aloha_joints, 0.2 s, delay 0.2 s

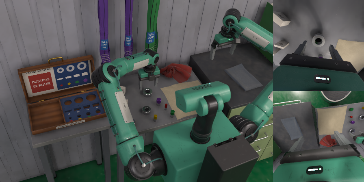R joints 152 60 -116 103 -54 111 -137, 442 -365 320, 0 0 -100, -1 100 0, 110. L joints 120 4 -121 80 127 -71 58, 606 -44 64, -1 0 -100, -6 -100 0, 80. Torso joints 457. Base. Camera -528 555 1282, 65 -30 -70, -40 -92 3
[2.090, 0.067, -2.116, 1.404, 2.210, -1.237, 1.013, 0.73, 2.647, 1.040, -2.016, 1.806, -0.950, 1.946, -2.387, 1.00, 0.457, 0.000, 0.000, 0.000]

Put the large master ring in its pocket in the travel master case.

[2.051, 0.062, -2.131, 1.413, 2.171, -1.200, 1.022, 0.65, 2.647, 1.040, -2.016, 1.806, -0.949, 1.945, -2.387, 1.00, 0.457, 0.000, 0.000, 0.000]
